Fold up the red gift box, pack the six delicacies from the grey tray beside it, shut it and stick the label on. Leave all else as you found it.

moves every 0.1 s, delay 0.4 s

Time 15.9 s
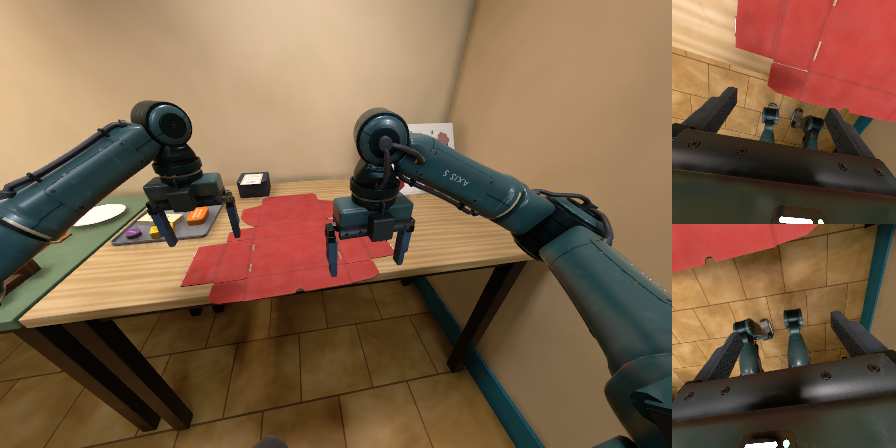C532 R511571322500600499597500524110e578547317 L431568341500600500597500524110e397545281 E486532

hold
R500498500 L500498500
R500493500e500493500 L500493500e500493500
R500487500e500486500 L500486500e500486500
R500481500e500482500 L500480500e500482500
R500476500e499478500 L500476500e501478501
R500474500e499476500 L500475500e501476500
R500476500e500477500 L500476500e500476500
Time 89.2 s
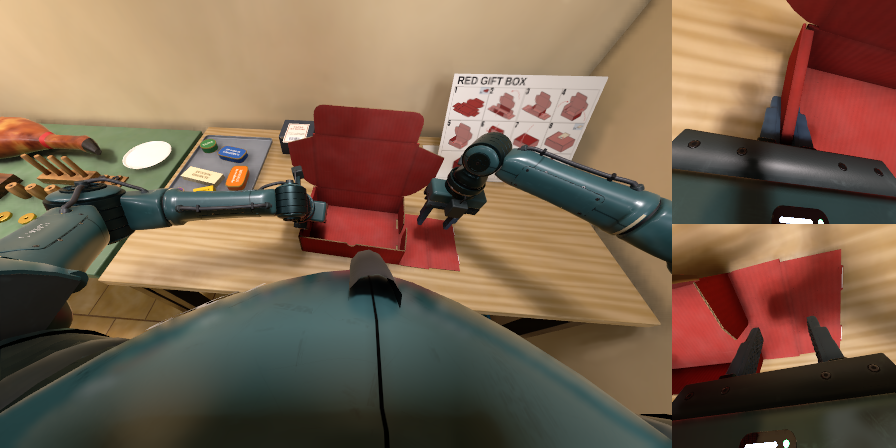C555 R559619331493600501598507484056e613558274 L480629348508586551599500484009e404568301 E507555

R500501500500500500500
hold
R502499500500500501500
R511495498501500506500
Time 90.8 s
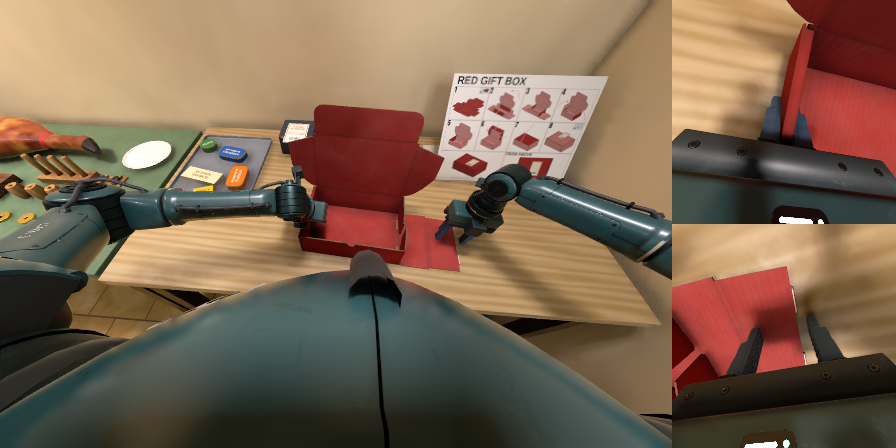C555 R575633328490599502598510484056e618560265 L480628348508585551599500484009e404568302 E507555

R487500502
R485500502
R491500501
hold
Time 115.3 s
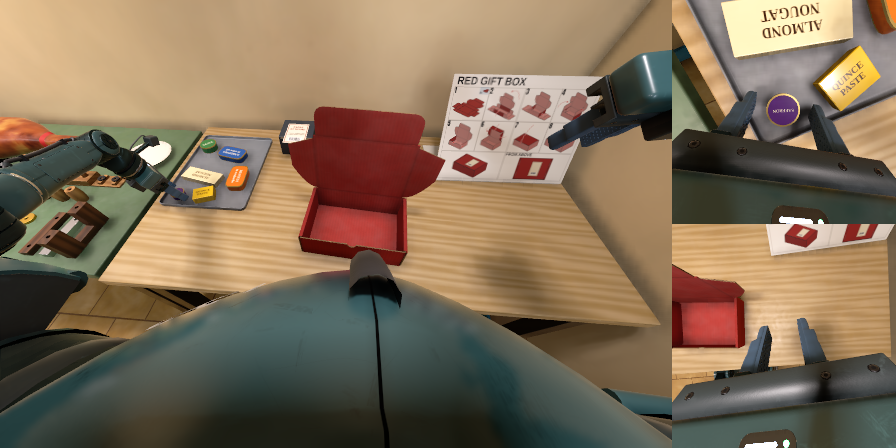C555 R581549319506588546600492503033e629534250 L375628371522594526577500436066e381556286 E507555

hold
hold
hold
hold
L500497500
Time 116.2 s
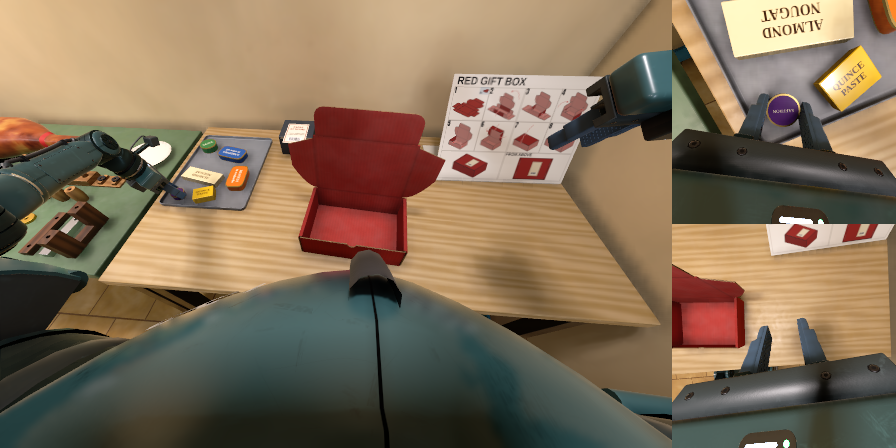C555 R581550319506588546600492503033e629534250 L375628371522594527577500436038e381556286 E507555

L521457483500488500500
L529472477500478500500
L537486470500473499500
L544495465500471499500
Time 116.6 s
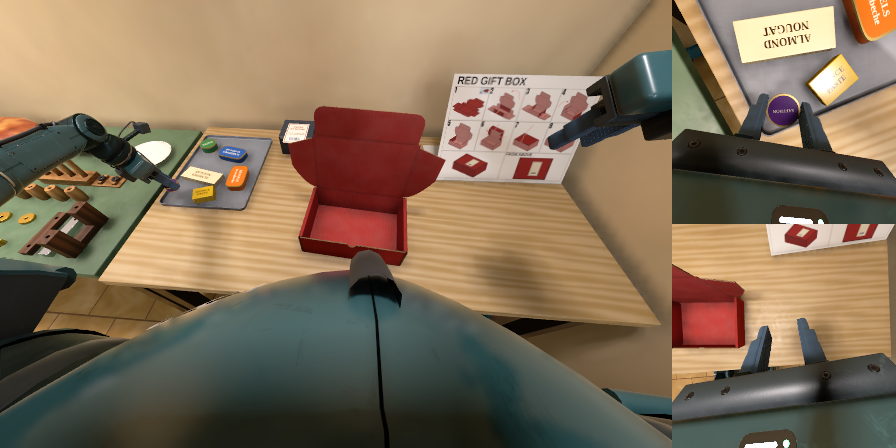C555 R581549319506588546600492503033e629534250 L376616370522594527577500436038e376549283 E507555

L548499462500470499500
L549500461500470499500
L549500461500470499500
L548500460500470499500
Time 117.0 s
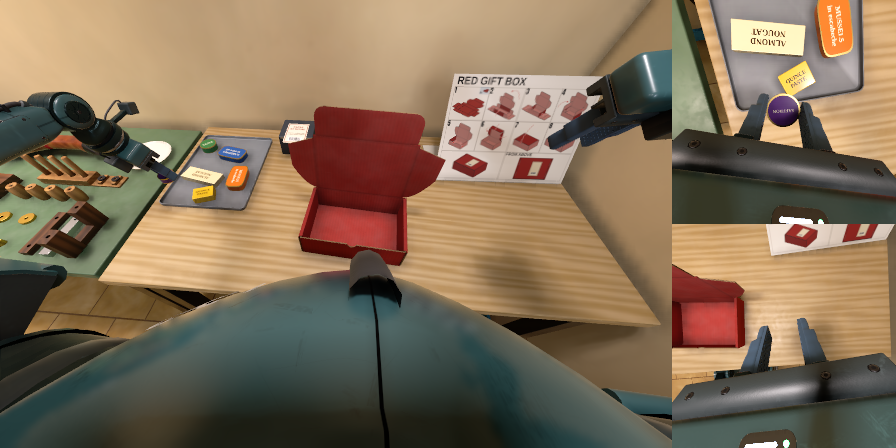C555 R581549319506588546600492503033e629534250 L387602360513594532592501460038e368541269 E507555

L548500460500469499500
L548501461499469499500e511512529
L541501466499474499500
L531500474500481499500
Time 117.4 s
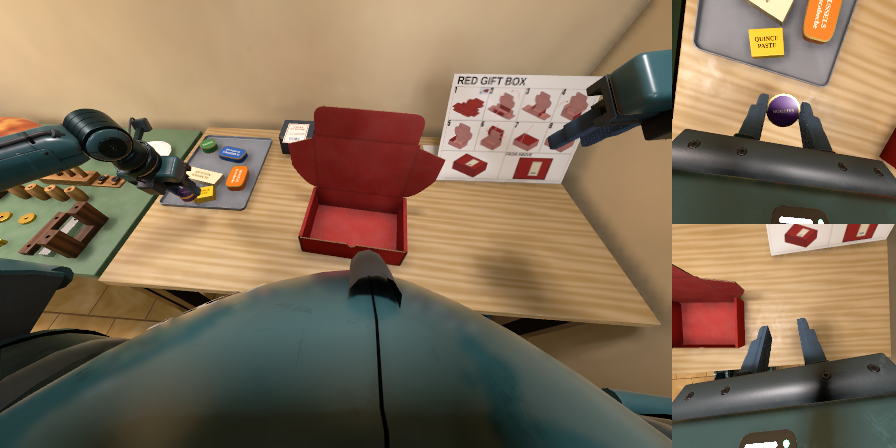C555 R581549319506588546600492503033e629534250 L408602343498594535600501504038e366540263 E507555

L518500485500488499500
L507500495
L502501499499499500500
hold
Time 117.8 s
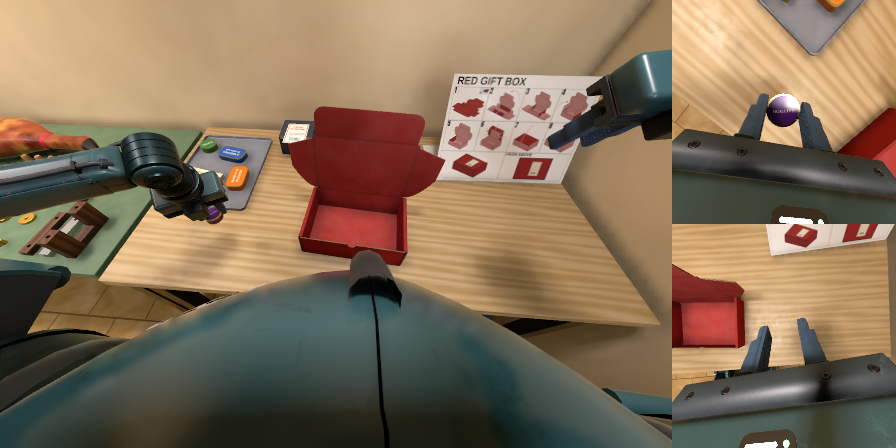C555 R581549319506588546600492503033e629534250 L427602327484594531589500545038e370544273 E507555

hold
B499502498
B497505492
B495510484
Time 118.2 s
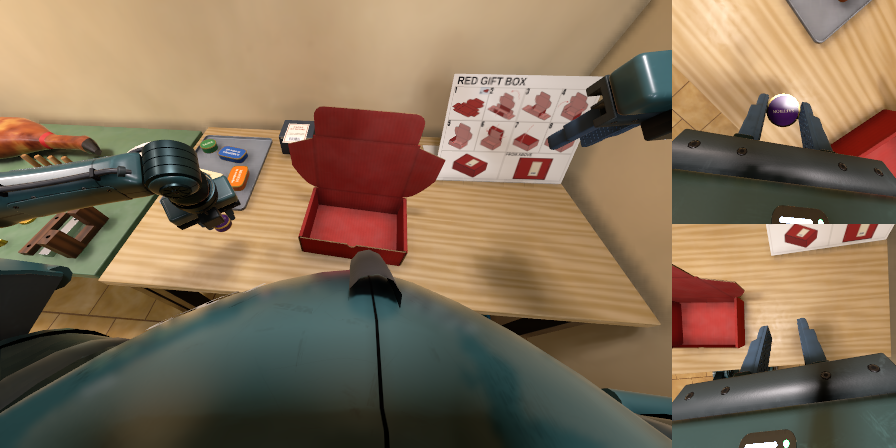C555 R581549319506588546600492503033e629534250 L432602323482594529584500555038e373547278 E507555

B494514477
B492519470
B490523463
B488527457
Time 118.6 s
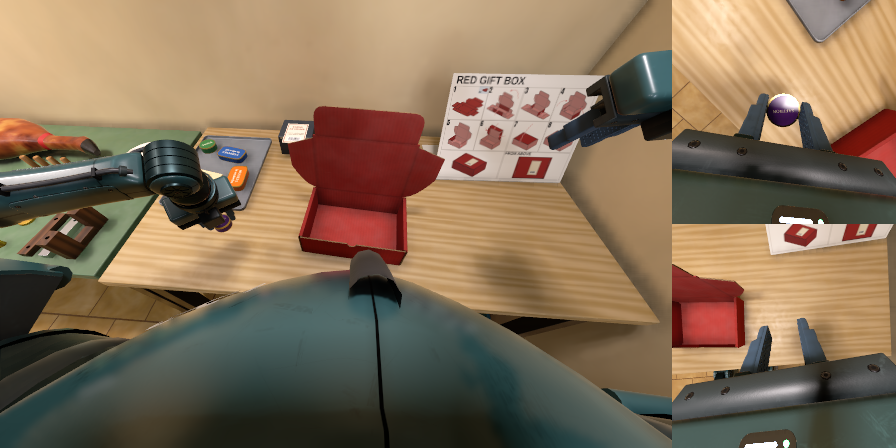C555 R581550319506588546600492503033e629534249 L432602323481594529584500555038e373547278 E507555

B488530453
B487533448
B486535445
B485537442
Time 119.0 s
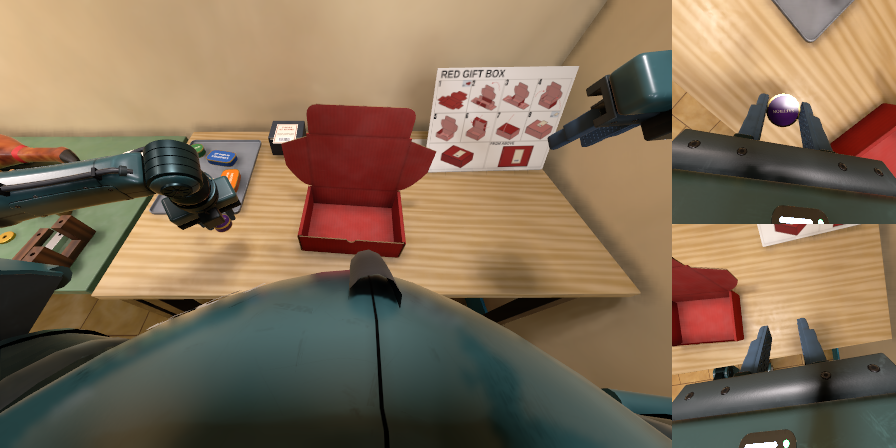C555 R581550319506588546600492503033e629534249 L432602323481594529584500555038e373547278 E507555

B485538440
B485538439
B485538439
B485538440
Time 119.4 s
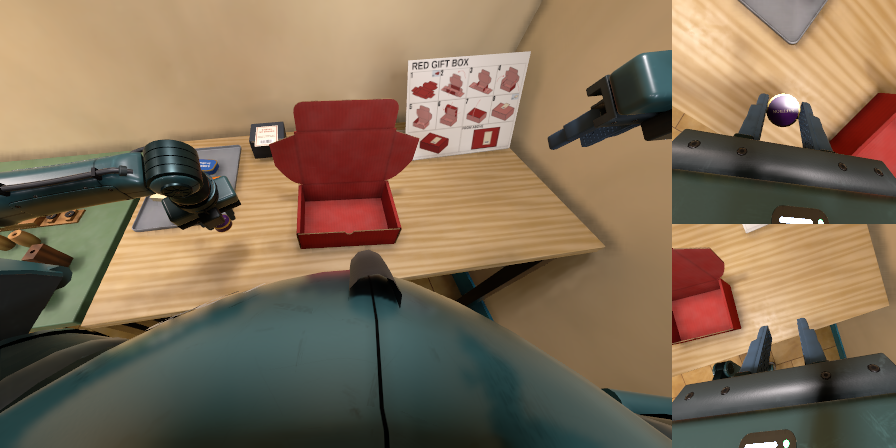C555 R581550319506588546600492503033e629534249 L432602323481594528584500555038e373547278 E507555

B485536443
B486534446
B487532449
B488529454
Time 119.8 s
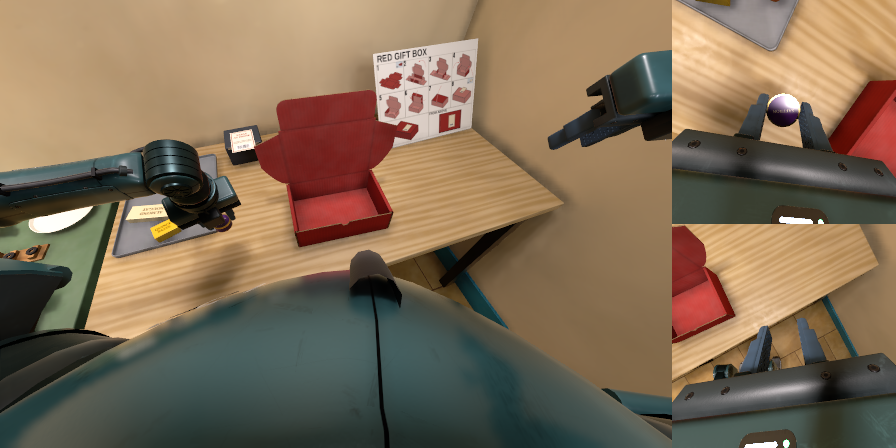C555 R581549319506588546600492503033e629534250 L432602323481594529584500555038e373547278 E507555

B489525460
B491521465
B492518472
B494513479
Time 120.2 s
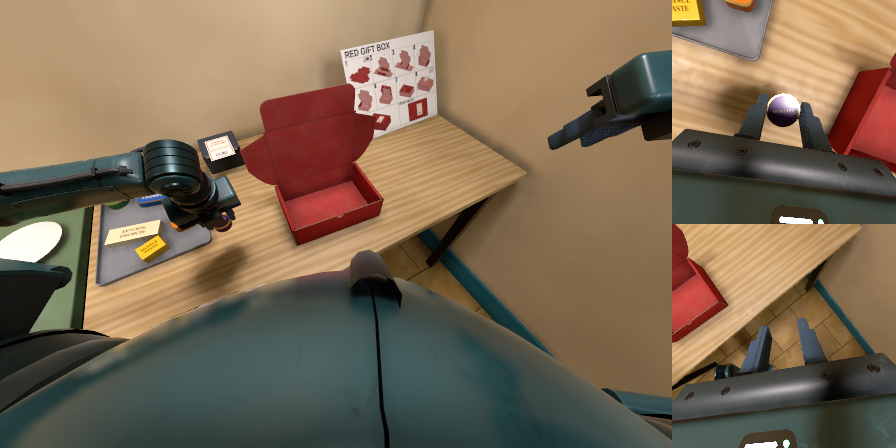C555 R581549319506588546600492503033e629534250 L432602323481594529584500555038e373547278 E507555

B496508486
hold
hold
hold
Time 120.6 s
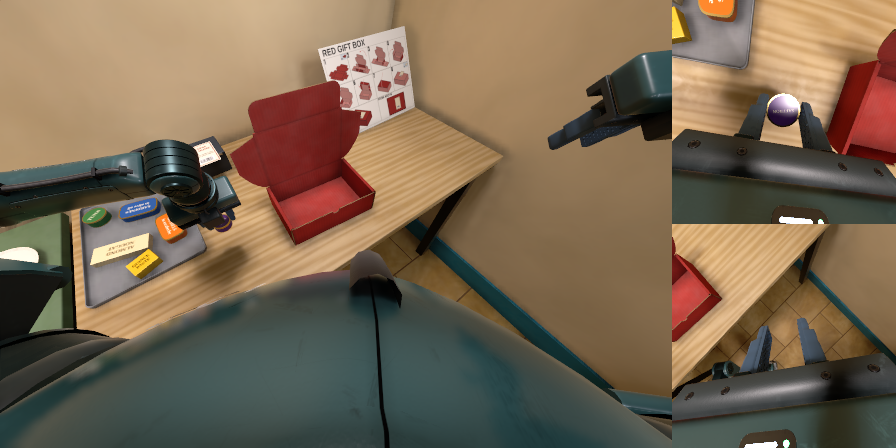C555 R581549319506588546600492503033e629534250 L432602323481594529584500555038e373547278 E507555

hold
hold
L515501516
L530502531
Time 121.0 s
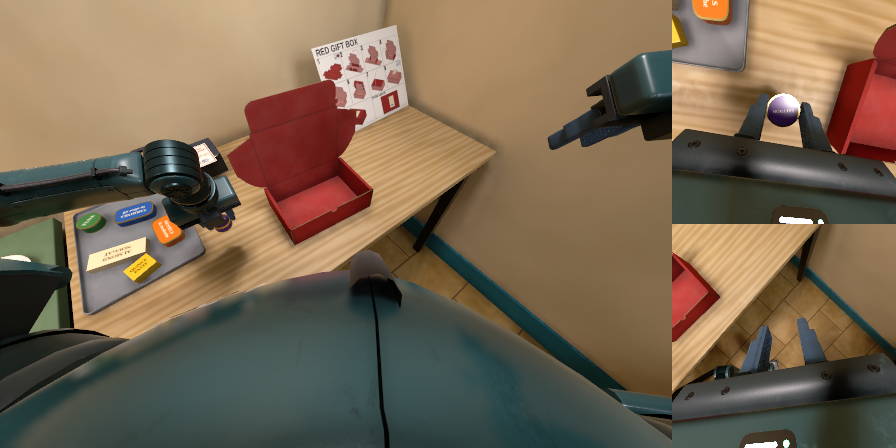C555 R581549319506588546600492503033e629534250 L432602323481594529584500555038e373547278 E507555

L537503537
L536502537
L535502537
L535502537e537505531
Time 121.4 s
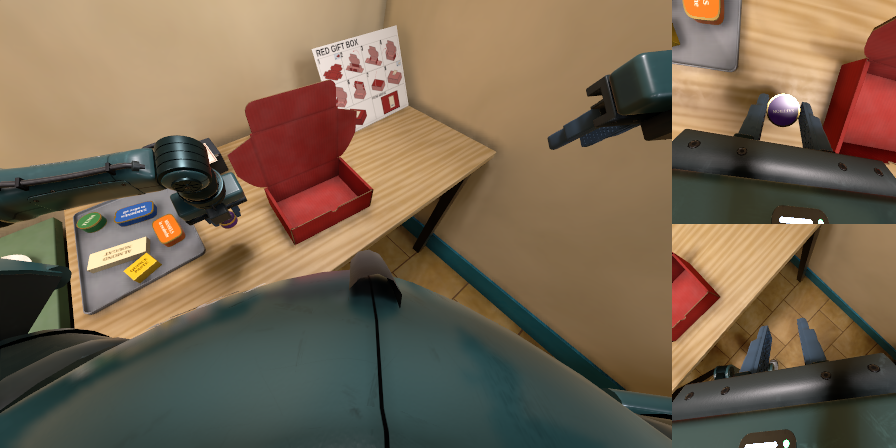C555 R581549319506588546600492503033e629534250 L436602327482594529584500555038e375548281 E507555

L536502537e537502528
L536502536
L535502537
L535504537
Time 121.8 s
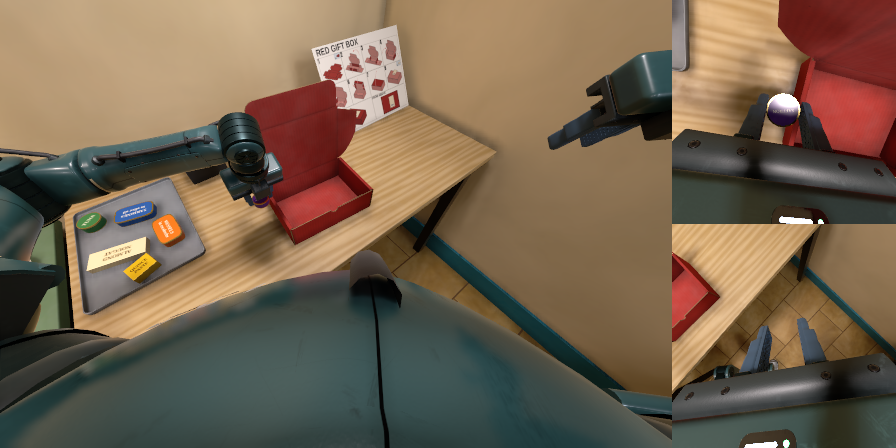C555 R581549319506588546600492503033e629534250 L452604343481594528584500555038e391554298 E507555

L533512534501501500500
L528523529
L517536518
L506544508e513516498
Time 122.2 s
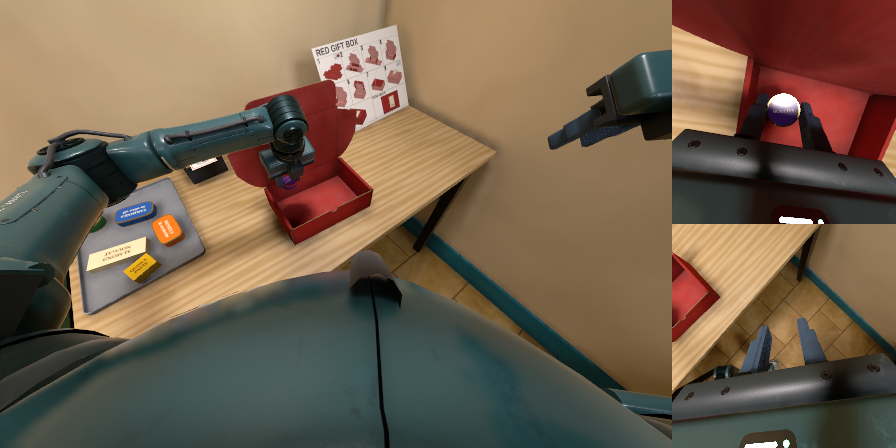C555 R581549319506588546600492503033e629534250 L467605359481594528584500555038e408555309 E507555

L501538502e506513497
L499525500
L500518499
L500516500
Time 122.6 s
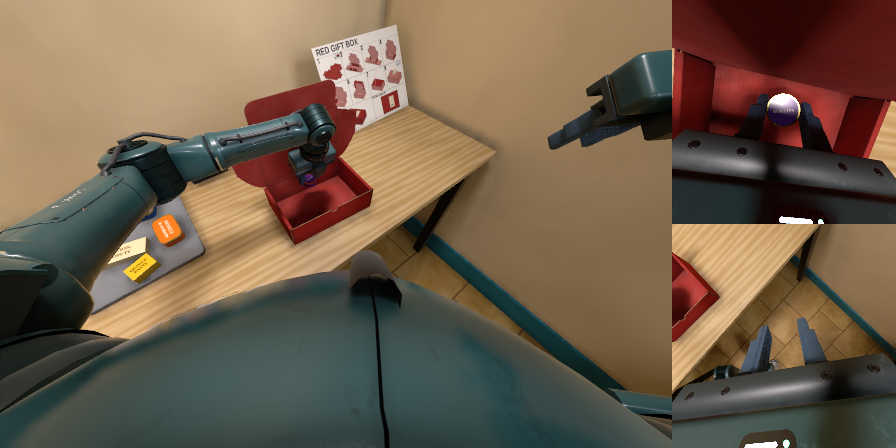C555 R581549319506588546600492503033e629534250 L477616370481594528584501554038e424559314 E507555

L499510500
hold
L500500500
hold
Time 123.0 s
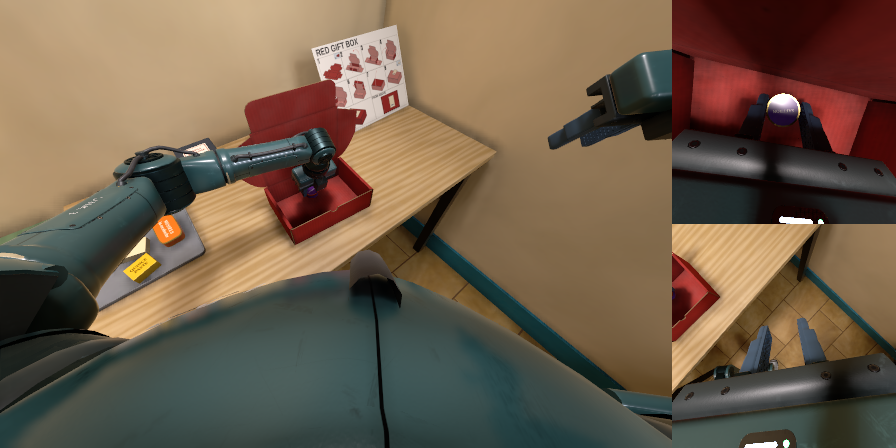C555 R581549319506588546600492503033e629534250 L478627370481594529584500554038e426564313 E507555

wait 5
L500500501500500500521
hold
hold
hold
hold
